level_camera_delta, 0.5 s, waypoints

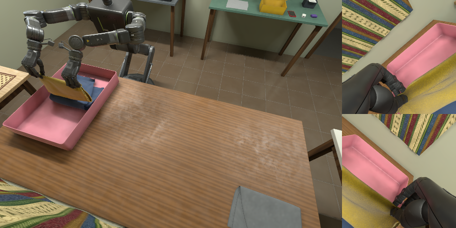R -742 671 729, -4 99 -14, -25 -15 -96, 0, tips 19 39 124, 22 55 126, 2 50 125, -13 47 122, -28 49 109. L -527 672 660, -4 99 -13, 35 14 93, 3, tips 18 -38 124, 22 -56 127, 5 -56 126, -13 -48 121, -28 -49 110. Base. Camera 870, 2 82 57, 100 -2 0

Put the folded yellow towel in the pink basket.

R531611599472500509500t503542474i497473486m503489494l500500500 L531611598471500509497t504457473i496531485m499514493r500500500l500499500 B500500500
